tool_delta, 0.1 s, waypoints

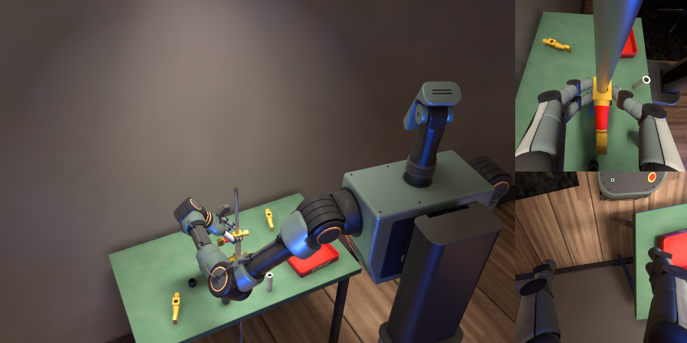R 466 1269 1297, 0 100 0, -95 0 -32, 126, tips 0 -75 146, 12 74 147, -12 74 147. L -75 1230 1193, 61 74 29, 43 0 -90, 22, tips 0 21 146, 12 -18 147, -12 -18 147. Base. Camera 1422, 0 62 78, 100 0 0

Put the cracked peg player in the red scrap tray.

R501500499500500500500 L500501500499500500482t500468483i500523489m500522489 B500500500
